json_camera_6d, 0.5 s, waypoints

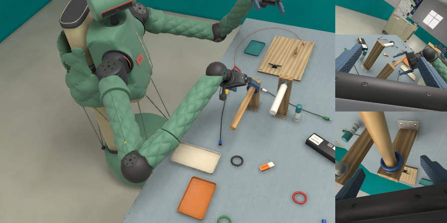R 347 -108 1584, 71 24 66, -69 10 71, 110. L 467 -463 1620, 7 78 -62, -97 -8 -21, 110. Camera 1315, -13 -66 -74
{"right": {"position": [0.347, -0.108, 1.584], "rotation": [-0.111, 0.965, -0.238, -0.694, 0.096, 0.713], "gripper": 0.110}, "left": {"position": [0.467, -0.463, 1.620], "rotation": [0.215, -0.615, -0.758, -0.974, -0.080, -0.212], "gripper": 0.110}}

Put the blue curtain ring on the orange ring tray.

{"right": {"position": [0.381, -0.098, 1.616], "rotation": [-0.115, 0.964, -0.239, -0.700, 0.092, 0.709], "gripper": 0.077}, "left": {"position": [0.468, -0.463, 1.620], "rotation": [0.215, -0.616, -0.758, -0.974, -0.080, -0.211], "gripper": 0.110}}
